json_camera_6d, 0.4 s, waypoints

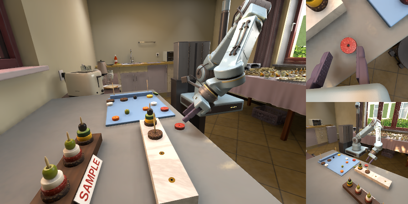R 126 40 540, -63 67 39, 22 -32 92, 48. Camera 269, -4 -95 -32
{"arm": {"position": [0.126, 0.040, 0.540], "rotation": [-0.743, -0.668, -0.055, 0.222, -0.323, 0.920], "gripper": 0.048}}

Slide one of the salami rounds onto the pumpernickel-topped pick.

{"arm": {"position": [0.108, 0.075, 0.550], "rotation": [-0.731, -0.683, -0.012, 0.285, -0.320, 0.904], "gripper": 0.048}}
